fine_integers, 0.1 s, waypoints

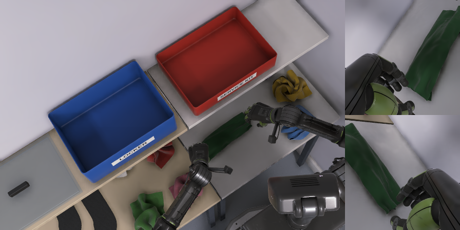R 443 -193 64, 11 3 -99, 88 46 11, 25, tips 15 27 124, 21 67 125, 4 67 125, -12 68 122, -27 70 109. L 443 58 64, 10 -4 -99, -85 52 -10, 25, tips 15 -27 125, 21 -67 125, 4 -67 125, -13 -67 122, -27 -69 109. Base. Camera -57 321 1932, 36 -13 -92, -55 -83 -10
44310,-19314,6420,15902,26216,1277,2492,1503,2696,12406,2102,6680,12506,395,6695,12518,-1213,6761,12199,-2706,6956,10906,44290,5761,6372,-15083,26798,-1291,2496,1467,-2700,12469,2078,-6704,12499,372,-6688,12519,-1276,-6689,12185,-2748,-6933,10906,0,0,0

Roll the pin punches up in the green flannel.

43860,-19917,7185,14421,27317,1246,2470,1525,2746,12444,2099,6593,12512,399,6651,12516,-1210,6768,12196,-2701,6975,10907,43900,6572,7217,-13166,28082,-1155,2582,1496,-2588,12449,2080,-6686,12495,383,-6807,12526,-1290,-6644,12181,-2721,-6874,10892,-1,23,0
